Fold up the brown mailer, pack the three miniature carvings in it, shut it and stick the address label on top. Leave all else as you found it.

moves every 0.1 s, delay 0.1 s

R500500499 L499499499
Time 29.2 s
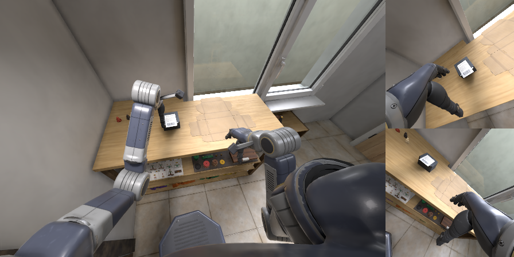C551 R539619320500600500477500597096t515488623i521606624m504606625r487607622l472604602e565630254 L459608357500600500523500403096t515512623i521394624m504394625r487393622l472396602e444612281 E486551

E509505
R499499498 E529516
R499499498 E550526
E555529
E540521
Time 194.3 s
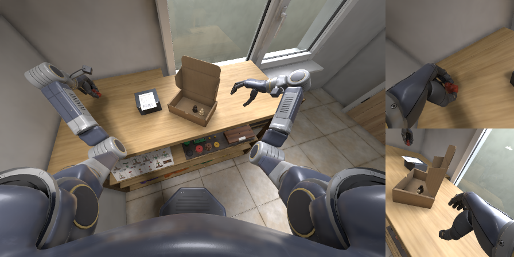C558 R555617367465594505435472571072t515503624i521590626m504590626r487591621l473593608e563613289 L378612372507599513540509409022t516473624i520436625m504436625r488442621l473439610e420610291 E500558

L553502497499516499500
L552502496499516500500
L552501496500516500500
L552501496500516499500
L552501497500515499500
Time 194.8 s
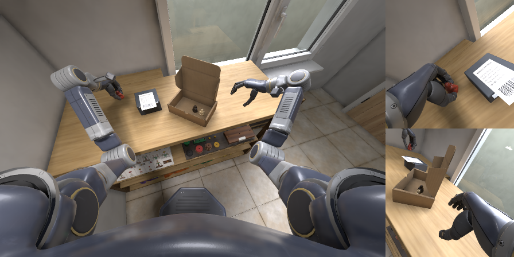C558 R555617367465593505435472571072t515503624i521590626m504590626r487591621l473593608e563613289 L407613370510599510511509401022t516473624i520436625m504436625r488442621l473439610e428615287 E500558

L552501497500515499500
L552502496500516500500
L551501496500516500500
L551501497500516499500t499489497
L552501497500515499500
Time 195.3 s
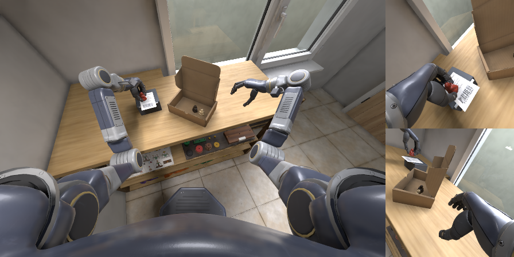C558 R555617367465593505435472571072t515503624i521590626m504590626r487591621l473593608e562613289 L436614368513599506481509402022t516473624i520436625m504436625r488442621l473439610e435618285 E500558

L552502496500515500500
L551501496500516500500
L551501497500516499500
L551502498500515499500
L549505501500514500500
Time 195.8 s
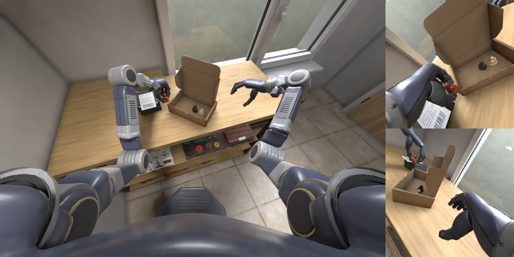C558 R555617367465593505435472571072t515503624i521590626m504590626r487591621l473593608e562613289 L465615366515599502453509412022t515473624i520436625m504436626r488442621l473439610e441618286 E500558

L546509506500512500500
L540518515500507499500
L532524521
L517516514501500500500
L504505504
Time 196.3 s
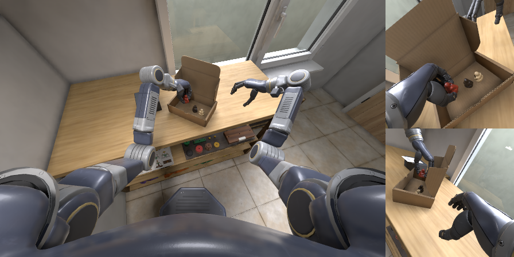C558 R555617367465593505435472571072t515503624i521590626m504590626r487591621l473593608e562613289 L488623372515599498438508422022t515473624i520436625m504436626r488442621l473439610e447615290 E500558

hold
hold
Li500506499m501505498
L499500500
L499505500
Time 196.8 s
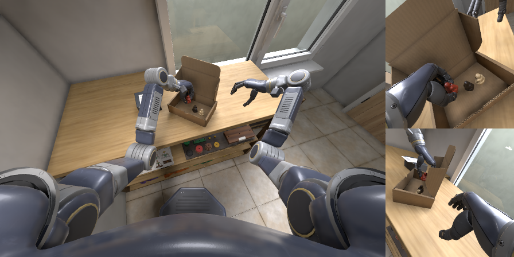C558 R555617367465593505435472571072t515503624i521590626m504590626r487591621l473593608e562613289 L490624373515599499439509422022t515473624i521436625m504436626r488442621l473439610e447615290 E500558

L499515499
L499522498
L499524499
L500521499
L500517499
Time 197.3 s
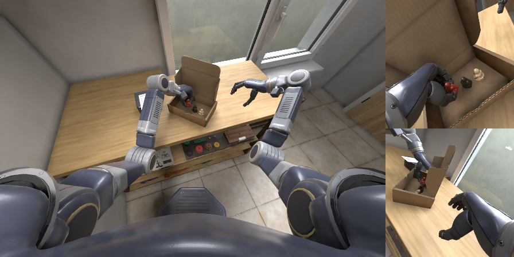C558 R555617367465593505435472571072t515503624i521590626m504590626r487591621l473593608e562613289 L490633373515599499439509421022t515473624i521436626m504436625r488442621l473439610e447617287 E500558

L500510499t500495499i500503499m500503499
L499504499t500499500i500501500m500501500
Lt500501500i500498500m500498500r500498500l500498500
Lt500502500i500497500m500497500r500497500l500497500
Lt500504500i500496500m500496500r500495500l500495500
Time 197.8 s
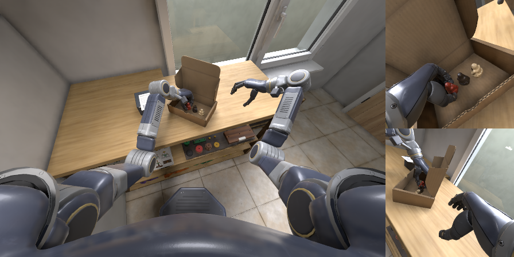C558 R555617367465593505435472571072t515503624i521590626m504590626r487591621l473593608e562613289 L490638373515599499439509421025t515474624i521435626m504434626r488441621l473438610e447618285 E500558

Lt500507500i500492500m500492500r500488500l500488500
Lt500505500r500487500l500488500
Lm500496500
hold
hold
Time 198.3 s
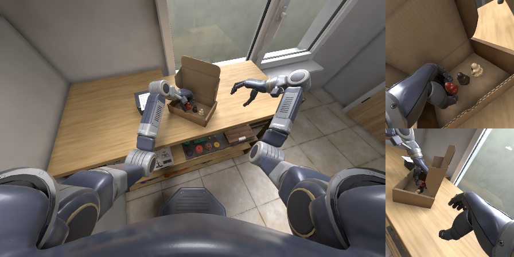C558 R555617367465593505435472571072t515503624i521590626m504590626r487591621l473593608e562613289 L490638373515599499439509421039t515480624i521426626m504426626r488427621l473425610e447618285 E500558

L500488499i500499500m500499500r500499500l500499499
L500468499
L498455495t500502500i500498500m500497500r500498500l500497500
L496453488r500498500
L495457481501500499500t500503500i500497500m500497500r500497500l500497500
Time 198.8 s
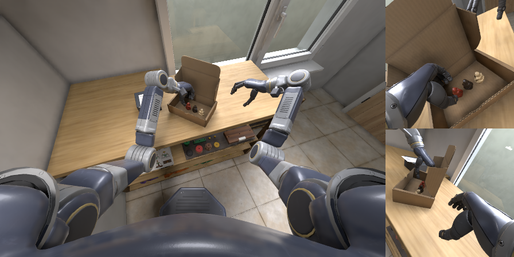C558 R555617367465593505435472571072t515503624i521590626m504590626r487591621l473593608e562613288 L489624372515599500439509421042t515481624i521425626m504425626r488425621l473422609e447616289 E500558

L496461478502499497500
L500462483504498494500r500498500
L506460494508498490500
L510457502510498488500
L512455506510497488500
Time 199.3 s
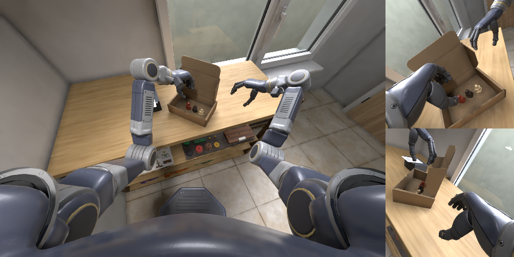C558 R555617367465593505435472571072t515503624i521590626m504590626r487591621l473593608e562613289 L490602366526596510443523421046t515484624i521422626m504422626r487422621l473420609e447615290 E500558

L512454508509497490500
L512454509505498493500
L510454511500499498500
L509453513495499502500
L506463510494499503500
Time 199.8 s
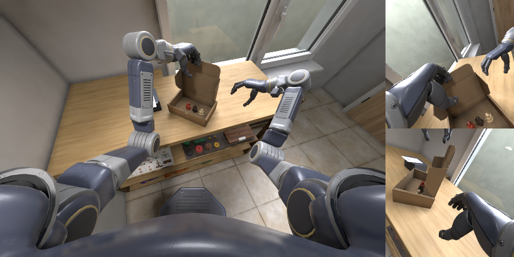C558 R555617368465593505435472571072t515503624i521590626m504590626r487591621l473593608e562613289 L497577372536591519450536422046t515484624i521422626m504422626r487422621l473420609e451606299 E500558

L502482503497500502500
hold
hold
hold
hold
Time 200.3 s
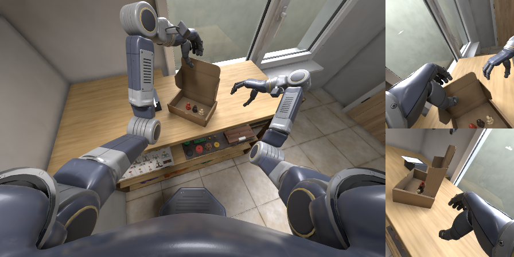C558 R555617367465593505435472571072t515503624i521590626m504590626r487591621l473593608e562613289 L498570373534593514449531420046t515484624i521422626m504422626r487422621l473420609e453595307 E500558

hold
L498500500
hold
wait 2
R486504508500496501500
R472509518501492501500
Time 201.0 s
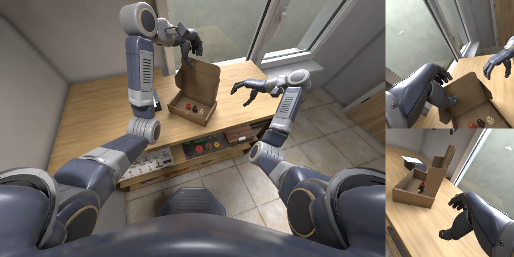C558 R554617368465593505435472571072t515503624i521590626m504590626r487591621l473593608e562613289 L498570374534593515449531420046t515484624i521422626m504422626r487422621l473420609e453595307 E500558

R466510521501491501500
R467510520501491502500 L500500501499500500500i500501500m500501500r500501500
R467510520501491502500 L506501510497500502500
R467509520502492502500 L512503521495500504500t500499500r500503500l500502500
R467510518502494501500 L513508525494500504500t501494499i500503499m500502499r500502500
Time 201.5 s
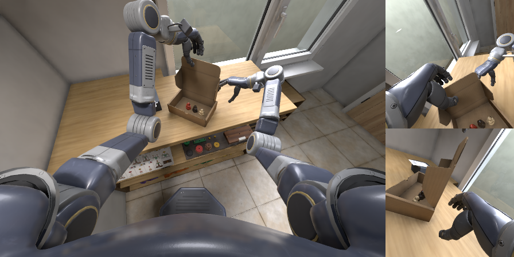C558 R536623380461592499425469558072t515503624i521590626m504590626r487591621l473593608e559607296 L500570377532594512448527419046t515484624i521423626m504423626r487422621l473420609e454593308 E500558

R466511515501496501500 L512513522494500503500t500497500i500505500m500504500r500503500l500504500
R464511512 L508521513496499502500t501494499i500504499m500503499r500504500l500504500
R463511509 L503525505498499502500t501483497i500509499m500505499r500503500
R464510501501500500500 L500517500499500501500t500497500i500502500m500501500
R468509495 L499505499t500490498i500507499m500504499
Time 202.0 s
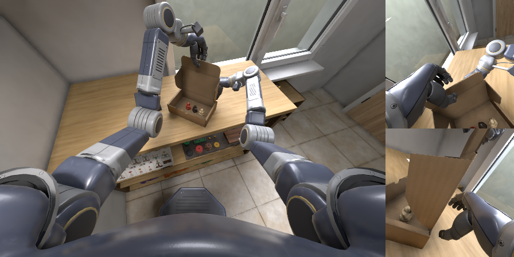C558 R517630387460592498422467553072t515503624i521590626m504590626r487591621l473593608e552602302 L505581385527596503447517417027t516471623i521431625m504428625r488427621l473425609e456588310 E500558

R481505495 Lt499509502i500496501m500500501
R494501497
R500499499500500500500
Lt500497500i500505500m500504500r500504500l500504500
R500499499 Li500506500m500505500r500505500l500505500
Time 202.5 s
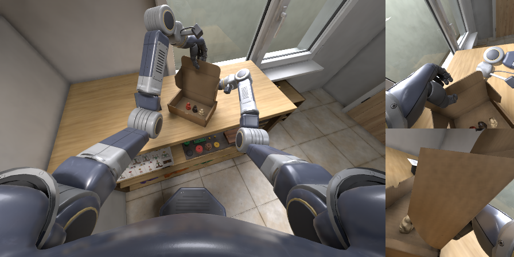C558 R510632386460592498422467553072t515503624i521590626m504590626r487591621l473593608e548604300 L504581385527596503447518417035t515478624i521428626m504428626r488427621l473425609e456589310 E500558

Li500506500m500505500l500505500
Lt500496500i500506500m500505500r500505500l500505500
Lt500497500i500506500m500505500r500505500l500505500
Lt500497500i500506500m500505500r500505500l500505500
Lt500497500i500506500m500505500r500505500l500504500
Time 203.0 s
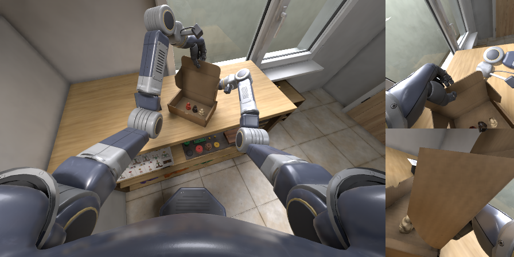C558 R510632386460592498422467553072t515503624i521590626m504590626r487591621l473593608e548604300 L504581385527596503447518417018t515471624i521439626m504437626r488436621l473434609e456589310 E500558

Lt500496500i500506500m500506500r500505500l500504500
Lt500496500i500506500m500506500r500505500l500504500
Lt500496500i500507499m500506499r500505500l500504500
Lt500496500m500506499r500505500l500504500
Lt500496500m500505500r500505500l500504500
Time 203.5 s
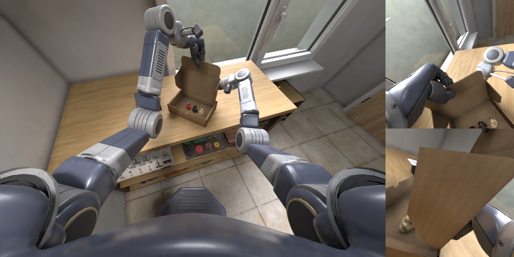C558 R510632386460592498422467553072t515503624i521590626m504590626r487591621l473593608e548604300 L504581385527596503447518417004t515466624i521448626m504445625r488443622l473440609e456589310 E500558

Lt500499500i500501500m500499500r500506500l500506500
Lt501488496i499507498m500501499r500507500l500509500
Lt503476490i499514494m500504497
Lt504468484i498519491m500508496l500504500
Li498519490r501506497
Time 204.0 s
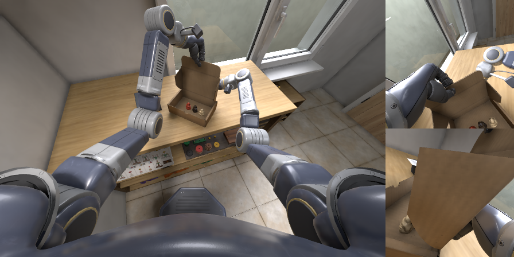C558 R510632386460592498422467553072t515503624i521590626m504590626r487591621l473593608e548604300 L504581385527596503447517417000t516462624i522449626m504449624r487451622l473450609e456589310 E500558

Lt503469485i496521490m501507497l500502499
Lr501506497l501502499
hold
L500499499i498522489
L499500498501500500500
L496500492506500496500
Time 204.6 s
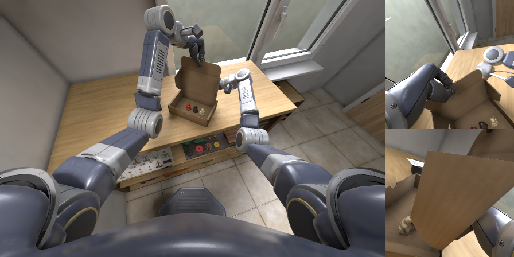C558 R510632386460592498422467553072t515503624i521590626m504590626r487591621l473593608e548604300 L505581385527596503447518417000t516461623i521449626m505450624r487452621l473452609e456589310 E500558

L493502485512500493500
L491503482515500491500
L490504482515500491500
L491506483514500491500
L492507484514500491500
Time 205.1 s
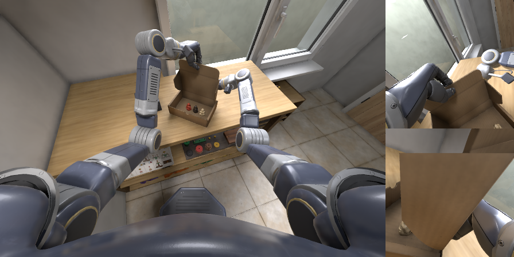C558 R510632386460592498422467553072t515503624i521590626m504590626r487591621l473593608e548604300 L501581379539589523451541423000t516461623i520449626m505450624r487452621l473452608e453605300 E500558

L492509485515500490500
L493511487515500490500
L493512488514500491500
L494514490514500491500
Rt501500500 L495516492514500490500
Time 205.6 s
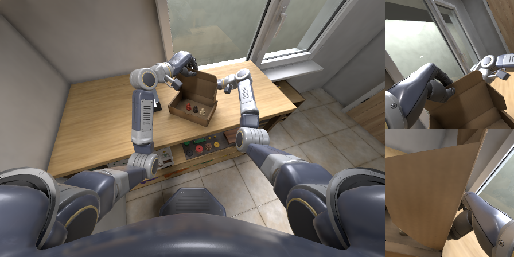C558 R510632386460592498422467553072t514503624i521590626m504590626r487591621l473593608e548604301 L498583373553571546460569439000t516461623i520448626m505450624r487452621l473451609e449620282 E500558

L496517493514500490500t502471485i498523488
L497519495513500491500
L498520497513500491500
L499522499513500491500t503470484i497521490l500501500
L499523500513500490500
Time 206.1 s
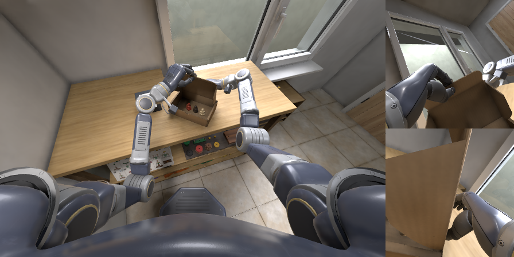C558 R510632387460592498422467553072t514503624i521590626m504590626r487591621l473593608e549604302 L496587369564545562474589462000t516460623i522448626m505449624r487451622l473450609e446628265 E500558

Rt502499500 L500523501513500490500
L499521501512500491500t502477490i497516493m500506497r502505498
L499518501506500494500t501491497i499505498m500502499r501502499l500501500
L498516502t500499499i501499500m500499500r500501500l500499500
L498515502t501500499i502497500m500498500r500500499l500498500
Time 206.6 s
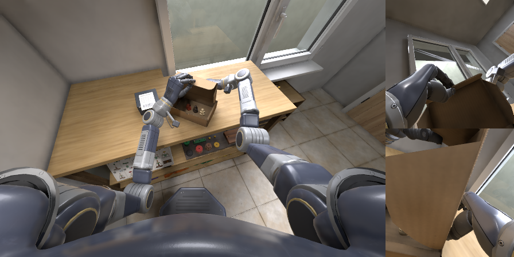C558 R510632387460592498422467553072t515503624i521590626m504590626r487591621l473593608e548604301 L495593368569519570489598485000t515462624i520449626m505448625r487448623l473450609e446630257 E500558

L498514502t501498499i501499500m500501500r500502499l500499500
Rt501500500 L498514503498501500500t501498499i500499500m500501499r501503498l500498500
L498514503497501501500t501502499i501494500m500497499r501500498l500496499
L498516503t500511499i501485499m500491499r501491498l499478500
L498516502t500506500i499491499m499496498r501496497l498489500
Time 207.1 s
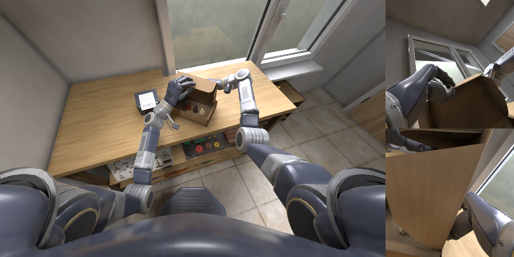C558 R510632387460592498422467553072t515503624i521590626m504590626r487591621l473593608e548604301 L495597368570519569489598485008t516465624i522444626m505441627r486440624l473447609e446630257 E500558

L499515502t499512501i499489500m499491498r501491497l498486500
L499513502t499505501m499494497r502494497l501494499
L500510501i499496500m499496497r502497497
L500504500t500501500i499498500m499500498r502500497l501497500
Rt500500499 L501496501495500502500m499503499r501502498
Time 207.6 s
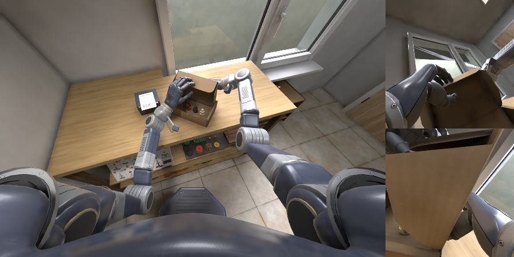C558 R510632386460592498422467553072t516503624i521590626m504590626r487591621l473593608e548604301 L494603368570520569488598484036t515477624i522429626m504424624r488424621l473428609e446630256 E500558

L501488502492500505500t500502500i500499499l500498500
L501483502490500506500r500503499l500499500
Rt500500501 L502482503490500506500t500502500i500499499m500503500r499503501l500498500
L503483506489500507500i500499500
L504483508488500508500t500502500m500501501r499501502l500498500
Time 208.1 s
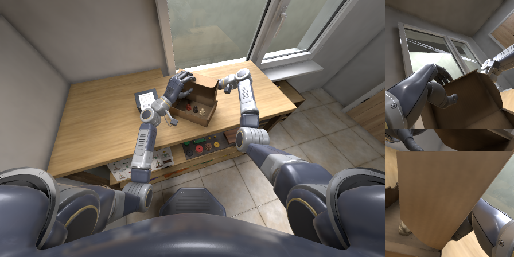C558 R510632386460592498422467553073t515503624i521590626m504590626r487591621l473593608e548604301 L495597369568534565480594471038t515479624i521427625m503426624r489426619l473425609e445629259 E500558

L505484508488500508500r499499502
L505485508489500507500m501500501r499498502
L502491505493499504500
Lr500499500
R500499498
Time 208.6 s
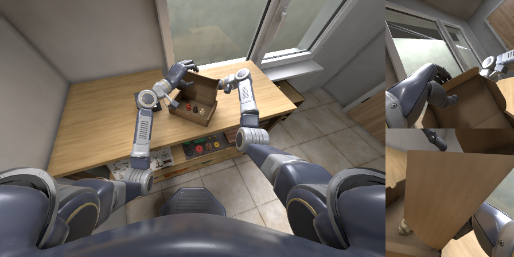C558 R510632386460592498422467553072t515503625i521590626m504590626r487591621l473593608e548604300 L497590373562555556469583453039t515480624i521426625m504426625r487425622l473423609e445626270 E500558

hold
L500499499
hold
L501497497499498503500
L501492494497492507500
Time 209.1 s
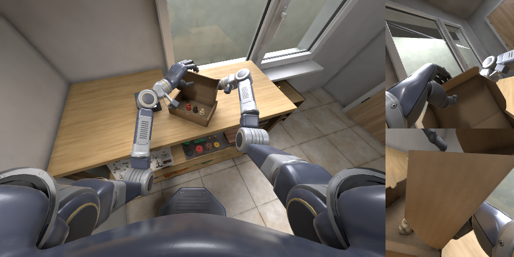C558 R510632386460592498422467553072t515503625i521590626m504590626r487591621l473593608e548604300 L497590373561555557469583453040t515480624i521426625m504426625r487425621l473423609e445626270 E500558

L502487492495488509500
R499499498500499500500 L502486492495487510500
L501486494495487510500
R499499499500499500500 L501486495494487510500
L501482498492490509500
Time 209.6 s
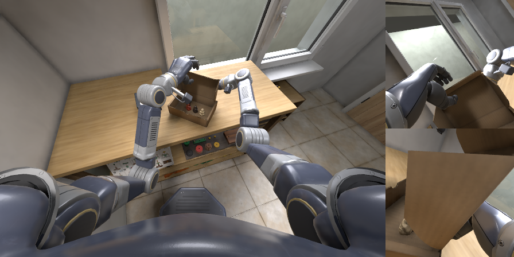C558 R510632386460592498421467552072t515503625i521590626m504590626r487591621l473593608e548604301 L497584370537569562467572439040t515480624i521426625m504426625r487425621l473423609e450625273 E500558

L502477502489496508500
R500500498500499500500 L504477508487499507500
L507482514487500507500
L509490518489500506500
R499499498 L510500520491500504500
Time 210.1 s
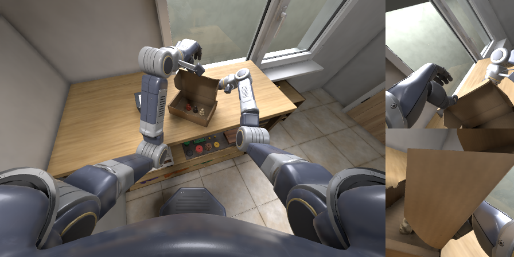C558 R510632386460592497421467551072t515503625i521590626m504590626r487591621l473593608e548603301 L499575374523585547463552423040t515480624i521426625m504426625r487425621l473423609e458611292 E500558

R499499498500499500500 L510508520493500503500
R499499498 L509512519494500503500
L506510514496500502500
R499499499501499500500 L503505506
L499503497499500501500
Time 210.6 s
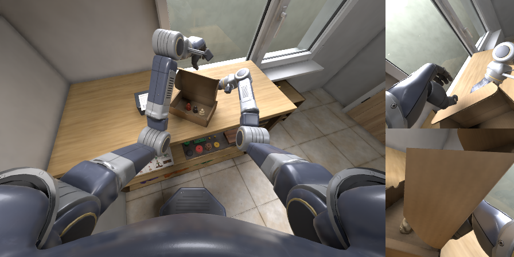C558 R510632385460592496420467550072t515503625i521590626m504590626r487591621l473593608e548603301 L503579384518592536460540418040t515480624i521426625m504426625r487425621l473423609e461602299 E500558

L496507491496500502500
R500499498 L494509488494500503500
L493510488492500504500
L494511488492500504500
L494512487492500504500
